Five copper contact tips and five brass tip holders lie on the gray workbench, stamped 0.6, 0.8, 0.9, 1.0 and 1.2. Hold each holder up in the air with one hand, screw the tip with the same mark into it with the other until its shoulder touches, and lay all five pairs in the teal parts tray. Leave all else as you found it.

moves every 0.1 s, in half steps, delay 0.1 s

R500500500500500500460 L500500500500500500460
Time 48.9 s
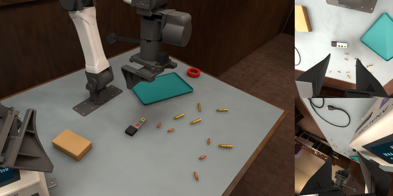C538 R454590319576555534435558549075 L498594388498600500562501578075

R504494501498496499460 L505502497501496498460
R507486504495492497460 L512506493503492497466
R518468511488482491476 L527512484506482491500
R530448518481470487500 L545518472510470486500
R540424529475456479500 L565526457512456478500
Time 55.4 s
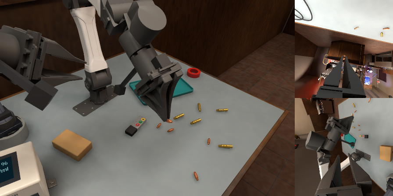C538 R473543337558541570482591462026 L517587340554562443573499568007

L442444499490566446500
L444448502489562441500
L443448506487558439500
L442450507486556434500
L442450509485552432500
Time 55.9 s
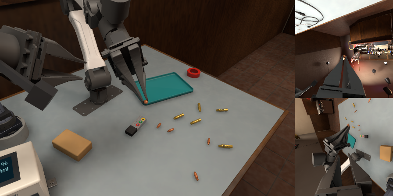C538 R473543337558541570482591462026 L505575340541535416590467529007

L442452509483548431500
L442452509481542431500
L441454511481538433500
R501504502 L442456507483530440500
R503510511498498499500 L448462501488522453500
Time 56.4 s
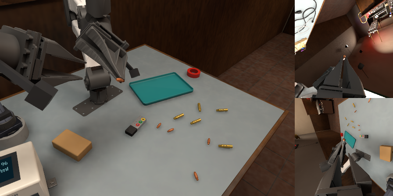C538 R473543337558541570482591462026 L492565342521507402568428509007

R507514512 L455468492490514468500
R510516515498498499500 L464474486494508482500
R509514513 L477486486
L488490491
hold
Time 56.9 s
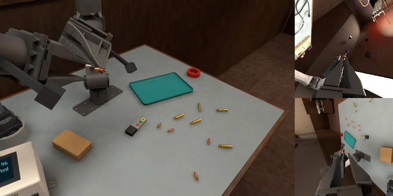C538 R475544339557541571483590461026 L484560341512500401555417507007

hold
hold
hold
R497502512501500498500
R493500519501502498500
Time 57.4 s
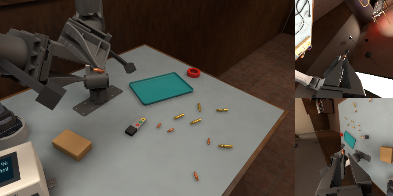C538 R474544340557541571483590461026 L484560340512500401555417507007

R498502522
R508504523
R515508521
R518514519
R517512513
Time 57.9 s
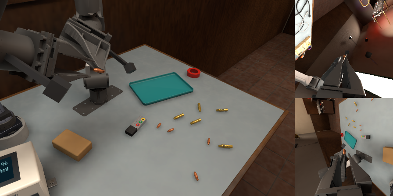C538 R475545344558541570484591461026 L484560340512500401555417507007

R514508508
hold
hold
hold
hold
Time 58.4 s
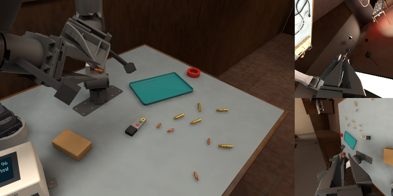C538 R477547345558541570483591461026 L484560340512500401555417507007

R503496505501500498500
hold
hold
R502498501
R502500501500500500474
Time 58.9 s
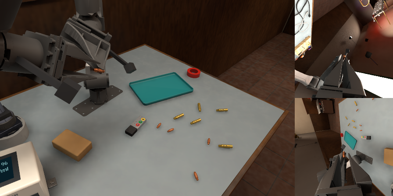C538 R477547345558541570484591461026 L484560340512500401555417507007

hold
hold
hold
R501498502
hold
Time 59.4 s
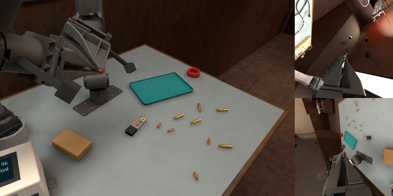C538 R477547345558541570484591461006 L484560340512500401555417507007

hold
hold
L501488498496498499520
hold
hold
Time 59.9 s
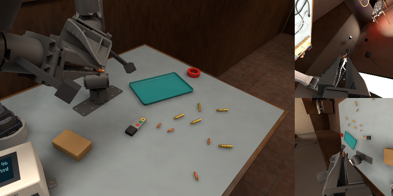C538 R477547345558541570484591461006 L484560340513500401555417507026

L500490500
L503494503
L513500507498500499500
R499496498 L523510516499500502504
R494494492 L535528524502498509500
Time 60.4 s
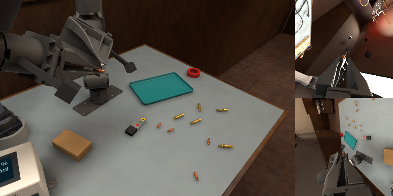C538 R477547345558541570484591461006 L485559341513499401555417508027

R483488487 L545542524505490520500
R472478474499498502500 L555548519510480534500
R467476469 L562550514511470546500
R470480471 L570558510514460557500
R478486482 L575562514514452564500
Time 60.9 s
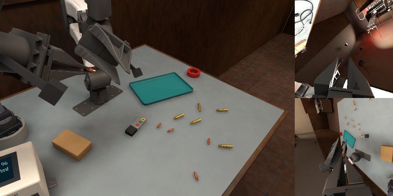C538 R473545341557542571482590460006 L496568345526508404570429513031

L576560518512446563500
L576560524508442562500
R497498497 L575560528506440557500
L574562532504438557500
L571560537502434554500
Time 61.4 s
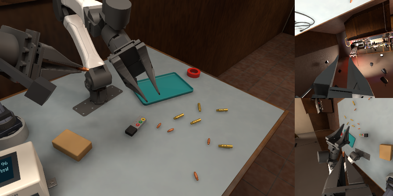C538 R472543339557542571482590461006 L512582349553534422584464541031

L569558543501432550500
L567556545500430546500
L565556550499426543500
L560554553498424539500
L559552557499422535500
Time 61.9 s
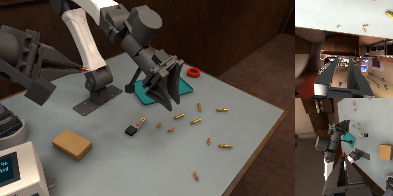C538 R472543339557542571482590461006 L527594359569557455560491580031

L556552560498420531500
L556552562499418527500
L555552566500416523500
L554554570502416517500
L552554576503416511500
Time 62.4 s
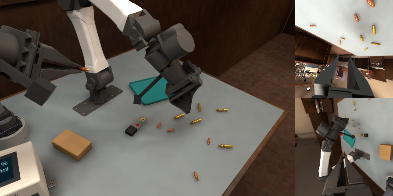C538 R472543339557542571482590461006 L538606372569572498504499600031

L550556577504420507500
L548554575505426503500
L544558561506440502500
L537566539504460499500
L528562518504478499500
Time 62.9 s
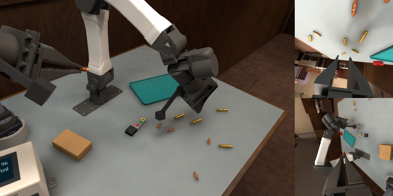C538 R472543339557542571482590461006 L548618387557575535453495588031

L522548504
L512536501
L506530502
L501522502
hold
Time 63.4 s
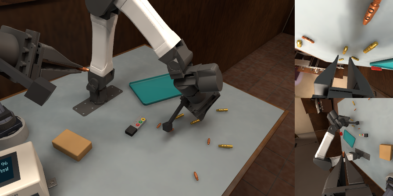C538 R472543339557542571482590461006 L552626387555574539448495585031

hold
L501504504
hold
hold
L501514504
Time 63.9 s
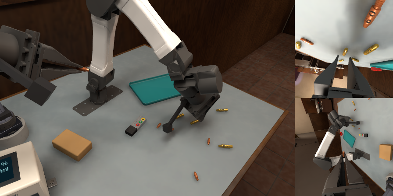C538 R472543339557542571482590461006 L552627387555574539447495585031

L503524505500500500500
L503526505
L503522503499500502500
hold
hold
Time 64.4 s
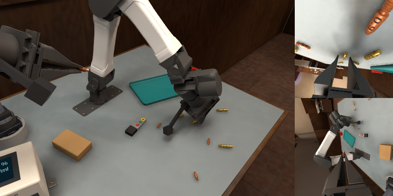C538 R472543339557542571482590461006 L552630388555574539447495585031

hold
hold
hold
L499510502499500502470
hold
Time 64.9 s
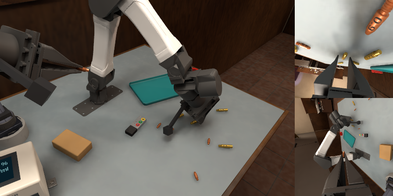C538 R472543339557542571482590461006 L552630388555574539447495585030

L499510502
hold
hold
hold
L498504501
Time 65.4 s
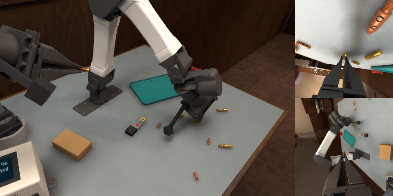C538 R472543339557542571482590461006 L553630388555574539447495585009

L496492501
L492474500501502502500
L490448497500504500500
L488428484494514498500
L481420464488530497500
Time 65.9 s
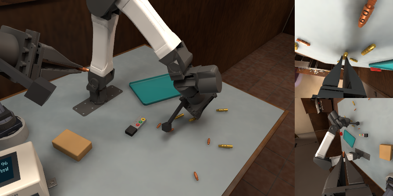C538 R472543339557542571482590461006 L551626388555574538449494586009

L474428443486548496500
L467436427485564494500
L460446425486572492500
L456448424487578488500
L455446426490578483500
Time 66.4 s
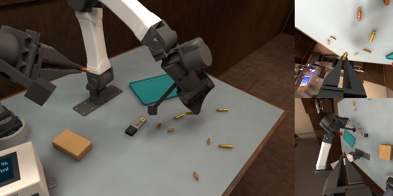C538 R472543339557542571482590461006 L545612375567574505487505599009

L455442428492578477500
L453440434493578471500
L450438439492576467500
L445440442493574463500
L442440445494572459500
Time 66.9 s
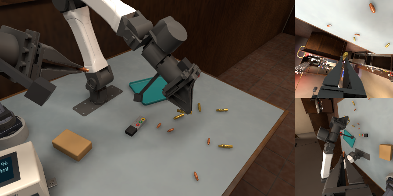C538 R472543339557542571482590461006 L535600360570560461544507589009

L440440447495570455500
L440436451496566451500
L438434455495564449500
L434434460493562447500
L429436465492560444500
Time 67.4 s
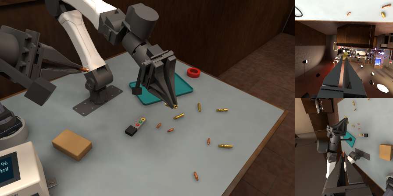C538 R472543339557542571482590461006 L522587350557536426581487557009

L425436470491558440500
L424438474489554439500
L421440479488552437500
L419444485486550434500
L417444493484548434500
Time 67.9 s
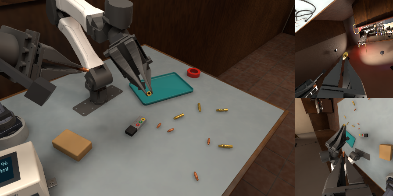C538 R472543339557542571482590461006 L506573344531510405585452523009

L422448498486542436500
L428454500486534445500
R500500500498498499500 L437462496487528455500
R505506503498496499500 L445468490490520466500
R511510507500494500500 L454470488492512475500
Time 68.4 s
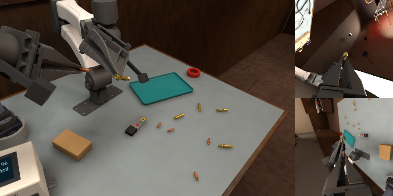C538 R472544339557542571483590460007 L491564343504493400563423509009

R514510510 L463474484
R512506509 L475480485498502493500
hold
hold
R504496501
